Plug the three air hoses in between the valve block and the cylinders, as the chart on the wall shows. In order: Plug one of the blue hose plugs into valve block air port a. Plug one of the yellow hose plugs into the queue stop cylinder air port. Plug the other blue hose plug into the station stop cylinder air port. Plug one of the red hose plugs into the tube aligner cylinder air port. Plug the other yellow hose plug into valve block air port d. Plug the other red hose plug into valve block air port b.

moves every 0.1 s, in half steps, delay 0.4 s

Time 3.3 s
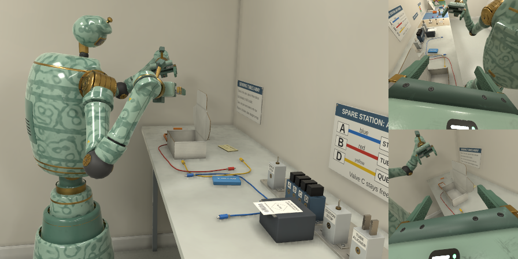C513 R477542581525521594597492476110e427593519 L463539680511538408403525499110e401563739

hold
B500498500
B500493499
R500500498 L500498498 B500486497
B500479495
B501472494
B501465493
B501460492
B501456491
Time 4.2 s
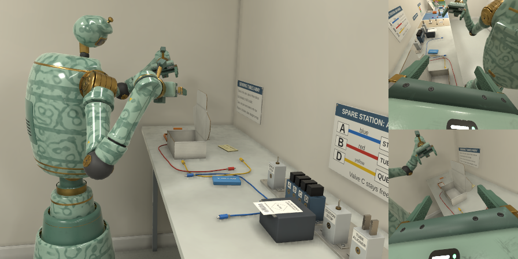C513 R478542577526522594597492475110e428593516 L465539676510538408403525499110e403563736

B500452490
B500449489
B501446489
L500500498 B501445489
B501445489
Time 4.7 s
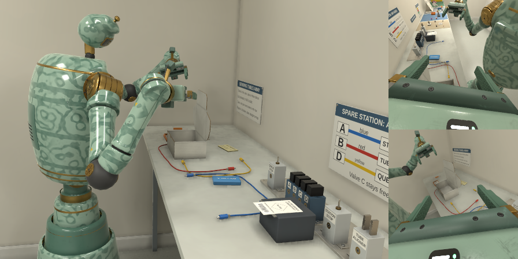C513 R488542555529521593596492472110e435593498 L478538655507538408403525502110e416563719

B501445489
B500447489
B500449489
B501452490
B501456491
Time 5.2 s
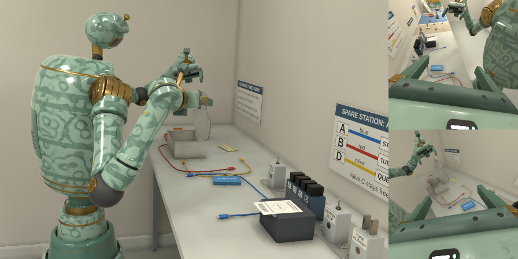C513 R500542524533521592595492468110e444593470 L494539624503538407403524506110e435563691

B500461492
B500467493
B501473494
B501480496
B500486498
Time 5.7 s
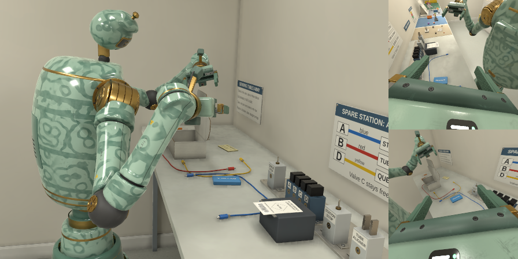C513 R510543496536521591593493465110e452593443 L508539596500538407404524510110e451563665

hold
hold
hold
hold
hold
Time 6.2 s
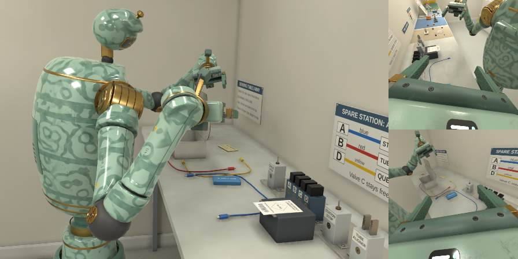C513 R514543484537521590593493463110e455593430 L513539584498538407404524512110e459563651

hold
hold
hold
hold
hold
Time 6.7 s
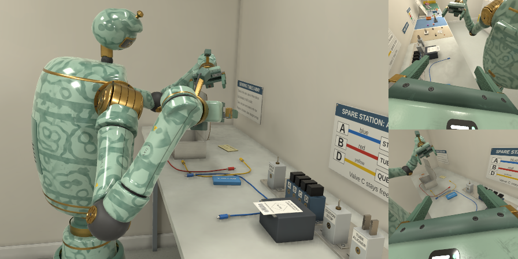C513 R513543484538521590593492463110e455593430 L513539584499538407404524512110e459563651

E512500
E539500
E570500
E592500
E593500
E571500
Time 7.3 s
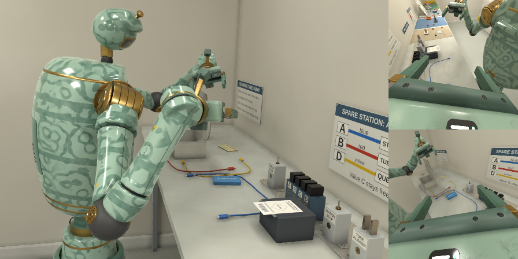C513 R513542484538521590593492463110e455593430 L513539584499538407404524512110e459563651

hold
hold
hold
hold
hold
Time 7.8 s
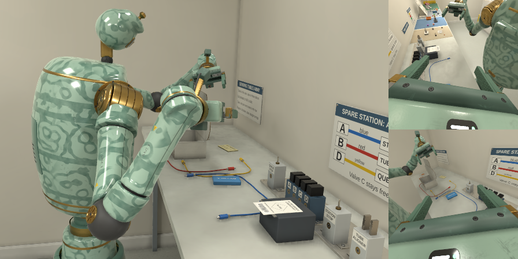C513 R513542484538521590593492463110e455593430 L513539584499538407404524512110e459563651

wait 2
R493516527491482502485 L477504517502488509496
R485534558483464502460 L454508533504476518490
R476550585476446504460 L435514551505468526500
R473558596472436505460 L430520562506462533493
R473562596470434503500 L436526570507456535500
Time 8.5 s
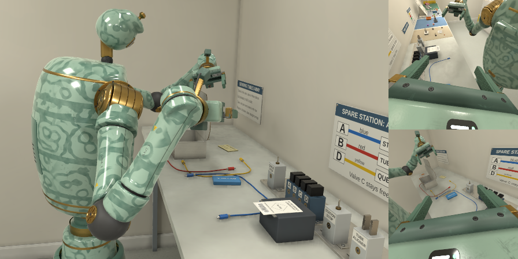C513 R513543485536522591593492465110e455593430 L512539584499538408403524511107e459563651

R474558590473436501460 L448530573507456535493e406510543
R481546565479452501480 L464526559505466526500e428504529
R490528539486474498500e551418489 L480518538504478518500e456498517
R491518525491482496500e536420491 L487512526503486513500e470496511
R491516525493482496500e535394493 L488510524503488511500
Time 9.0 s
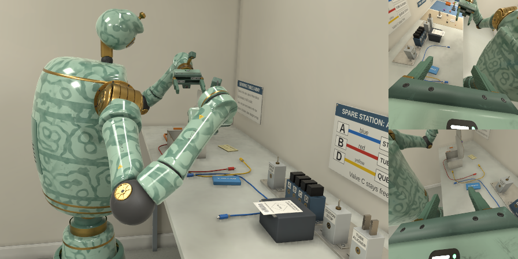C513 R507558509484545588598494521058e470579422 L496544600520546414403497476086e438569664

R494514521494484498500e530350496 L489512526504486509500
R497514520494486498500e527306515 L489512526504486509500
R498516522493486496500e533324540 L488510524503486511500
R497524534489480493500e554374568 L485516533503480513493
R496538555485466488500e583392609 L479528556505466522500
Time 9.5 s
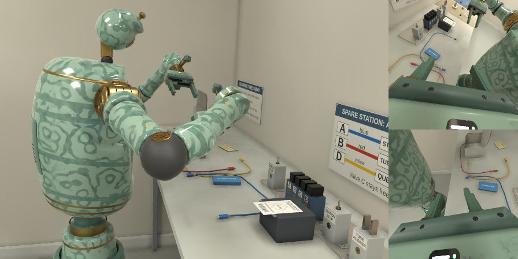C513 R504565519463555575589497546049e486552418 L491549610529553420411484457086e425569669

R490552576482452483500e603412649 L473538578507456529492
R489560590481444478500 L468544591510448532500
R489560590481444476500e585482671 L467544595512444532492
R489552580487450478500e565516639 L472538584511448530500
R492544568491456481500e551544604 L478532569510456523500
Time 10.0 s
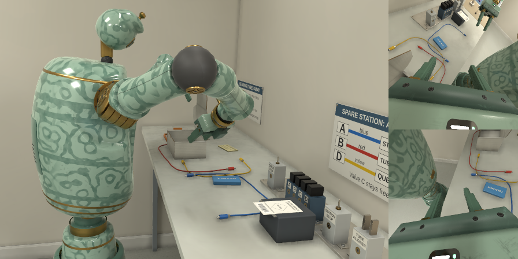C513 R504573530451566558575497566049e499511433 L487554622538561430427474437071e413567672

R494542561492460481500e554598570 L479528565511458520491
R497534549496468482500e546622537 L478526567511456520500e474482495
R504516526501486488500e522578510 L478524569514454518500e468480496
L479522563512458516500
L486512538508474510500
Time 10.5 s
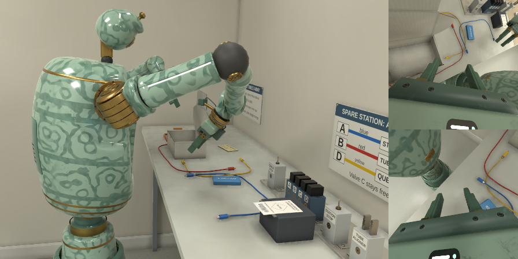C513 R500587552446581521535499594049e521508473 L480565644547577457472467410054e392558675

L495504513
hold
L501500498502500501500
hold
hold
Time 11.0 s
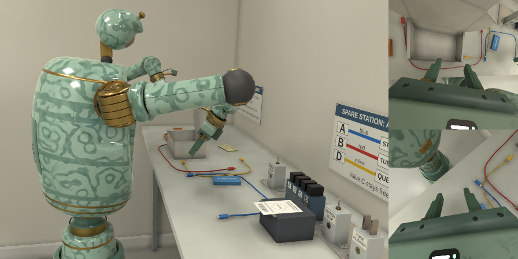C513 R501591557449585516525497597049e527525478 L476570659547586480508474404054e384553674

R496500476501508502500e494488469
R494500451501518504500e485472440
R492496428503528505500e473470412 Le500498500
R490496413503532505500e460472392
R489498408502534507500e449480387
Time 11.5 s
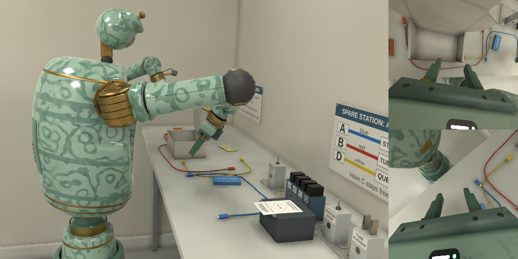C513 R501591557449585516526497596049e527525478 L476571659546587481508475404054e384552674

R490496411502534507500e439496385
R489496410502532507500
R489498408500532506500
R489498408500534506500
R490498413500532506500
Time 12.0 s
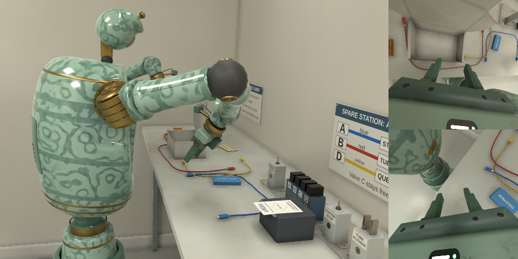C513 R499591535452581533552497585049e518518454 L476571659546586481508474404054e384552674

R492498421500528506500
R493500432501524504500e384646455
R496502445499520504500
R498502460497514503500
R500500477
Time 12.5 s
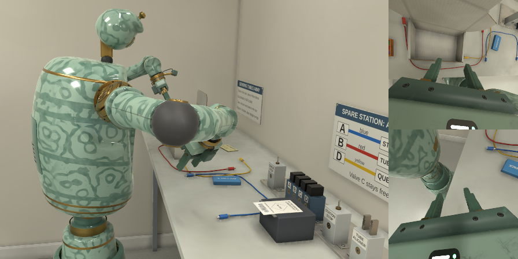C513 R496590511460578549576498565049e491536420 L476570659547586481508474404054e384552674

R501500490498502501500
hold
hold
R500500500
Re502526509
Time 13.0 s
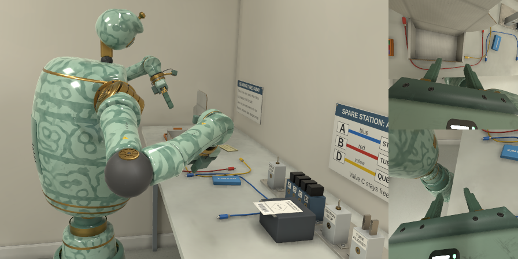C513 R495590500466576555584500554049e469560414 L476570659546587481508475404054e384552674

Re499556518
Re498568524
Re500568531
R499500502500498500500e503568534
Re506566539
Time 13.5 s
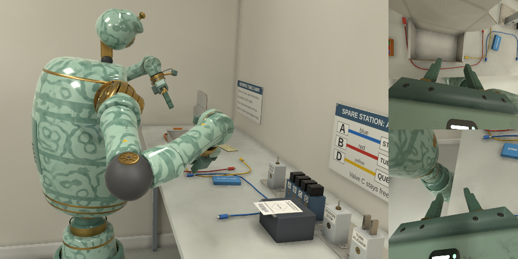C513 R495590500465576554585500553049e469562415 L476571659546587481508475404054e384552674

Re505564543
R500498500e505558545
Re505550543
L498500499
Re503512511
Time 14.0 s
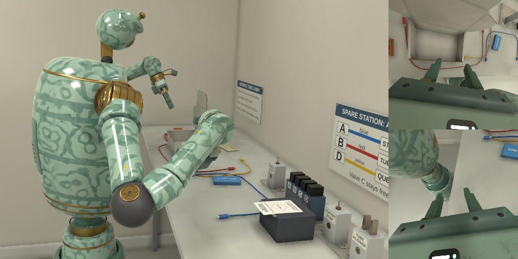C513 R495590500465576554584500554049e470581423 L476571659546587481508475404054e384552674

hold
hold
R498500506499498498500
R499500529499488496500e535486501
R500500556498474493500e569480512
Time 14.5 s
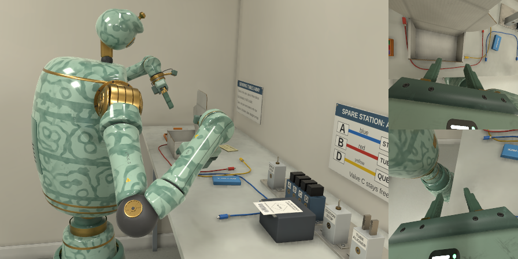C513 R495590500465576554584500554049e471591432 L476571659546586481508475404054e384553674

R501502581497462489500e604484544
R503502598496454484500e622488578
R503504606496450484500e623488605
R504506611496448484500e613482621
R503508613496448482500e600468624
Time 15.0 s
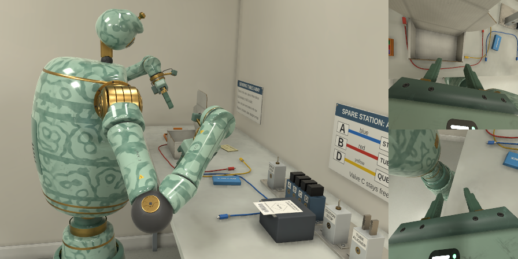C513 R495590508461579548576498565049e479589433 L476570659546587481508475404054e384553674

R505512613496448482500e583456623
R506518611496448482500e565456629
R506522609496448482500e546456630
R506526609496448482500e534444629
R508528610496450484500e522438628
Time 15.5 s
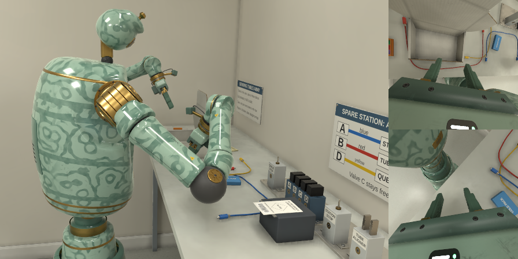C513 R497592538456587523537494593049e510584461 L476571659546587481508475404054e384552674

R510532604498452485500
R509536598498454485500
R504546569499468489500
R502560538500484494500
R503558513503494497500
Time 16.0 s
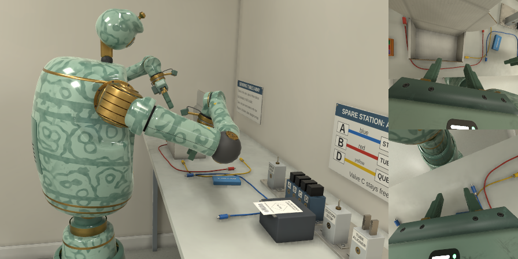C513 R499599567463593498489498599049e523569496 L476571659546587481508475404054e384552674

R501546502
R500526500
hold
hold
hold
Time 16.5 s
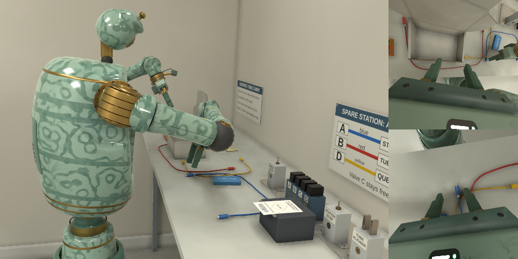C513 R501613580471595490468500595049e520566514 L476571659546587481508475404054e384553674

R500502500500500500475
R499506504
R499508504500502500500e493512504
R499508504500504500500
R497510503
R499510504500502500500
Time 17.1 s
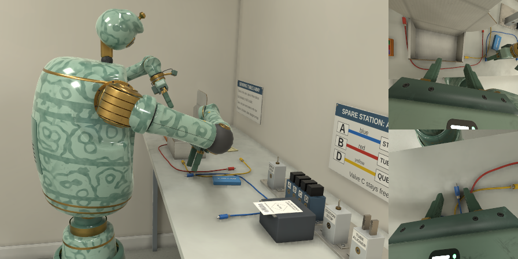C513 R501615580471595490469500595035e519568514 L476571659546587481508475404054e384553674

R501510504500502500500
R499510504501504498500
R499508504
R499508504500502500500
R499510502
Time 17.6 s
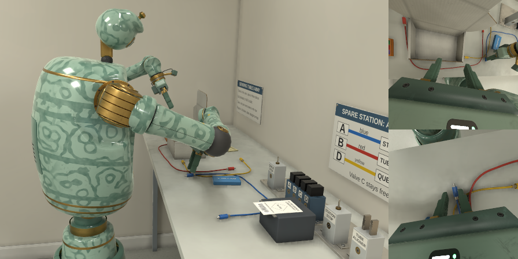C513 R500618581470595491471500596024e518570515 L476571659546587481508475404054e384553674

R500512500
R500510500
R498510499e502498499
R499510498e504496499
R501510498e501500498
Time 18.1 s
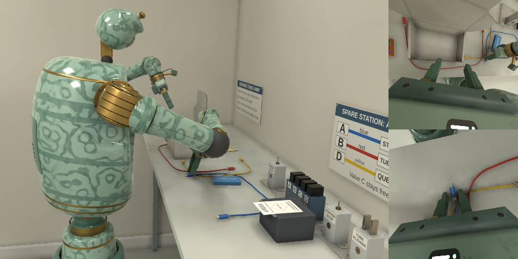C513 R500621583471595491473501596024e517572515 L476571659546587481508475404054e384553674

R500510500e498502499
R500500500
hold
hold
hold
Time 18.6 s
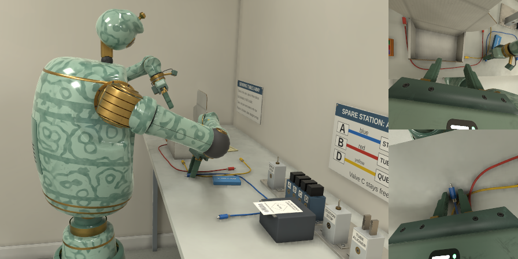C513 R500624583471595491473500596024e517572515 L476570659546587481508475404054e384553674

hold
hold
R500498500500500500475
hold
hold
hold
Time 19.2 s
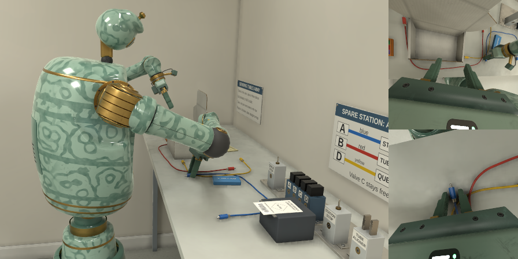C513 R501624583471595491473500596024e517571515 L476571659546587481508475404054e384553674

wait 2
R501470498500506500500
R504442499500516500500
R514432502500538500500
R522432504502562501500e511500474
R528432503502574501500e508508469
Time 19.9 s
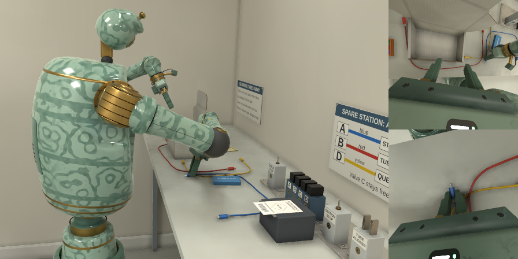C513 R501623583470595491474501596011e517571515 L476571659546587481508475404054e384553674

R529434501500576500500e507506473
R529438501500576500500e511494474
R529444499500576500500e512492472
R530450497502576501500e512488472
R531458494500576500500e512488472
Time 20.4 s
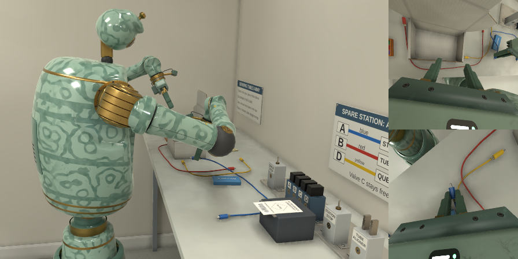C513 R506605583470595507522500597011e520569510 L476571659546587481508475404054e384553674

R531464492500576500500e512484472
R529470491500576500500e512478472
R530474489500576500500e511478474
R531476485500576500500e512474476
R533476486500576500500e512466478
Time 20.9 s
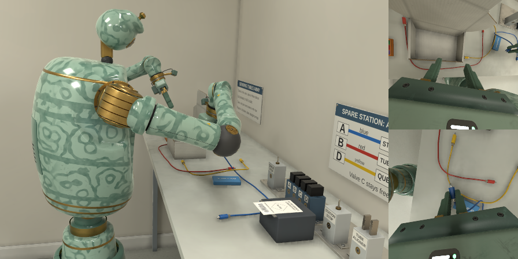C513 R514591582482595525581500558011e523566502 L476571659546587481508475404054e384553674

R533474484500576500500e513458483
R532476480501576498500e511454482
R534482472500576500500e510454478
R541492453500574500500e509456467
R547506432500574500500e506470448
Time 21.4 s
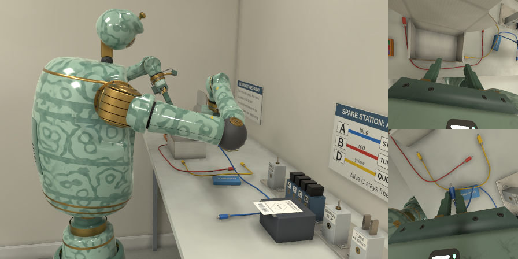C513 R522585579501595531600500497011e526559496 L476571659546587481508475404054e384553674

R549518418500564500500e501482434
R549526409500554500500e496490422
R547532407498546499500
R545534406498542501500
R542540412499536502500
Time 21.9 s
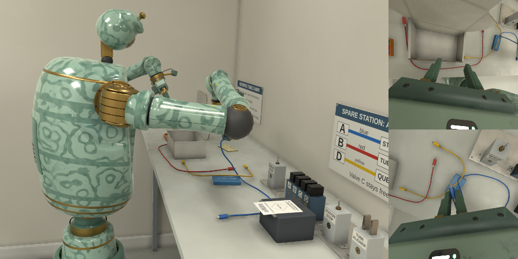C513 R533582569521595523574500433011e529549486 L476571659546586481508475404054e384553674

R540542418500530500500
R535542429501524498500
R530542442500516500500
R528546449498512499500
R527548451498508499500
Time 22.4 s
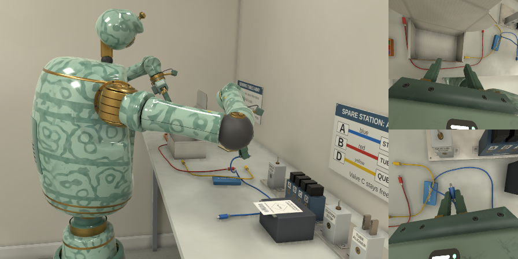C513 R547592541528595512536501407011e526550466 L476571659546586481508475404054e384553674

R527550453500506500500
R526548457500504500500
R522542462500504500500
R515530473
R508516486501502498500
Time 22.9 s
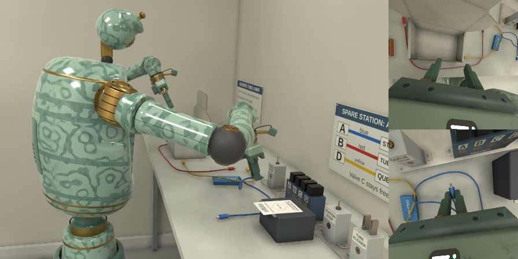C513 R555605526530595507524500403011e520556453 L476571659546587481508475404054e384553674

hold
hold
hold
R518498503
R537496508
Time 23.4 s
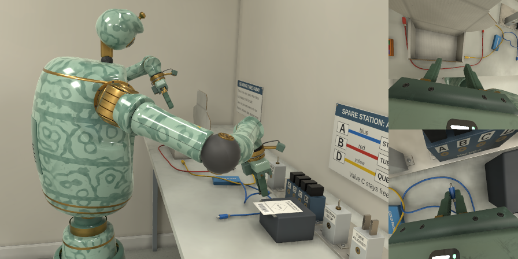C513 R559613518530595507521500402011e516559448 L476571659546587481508475404054e384553674

R547496510
R547496510
R539496508
R533496507
R524498504
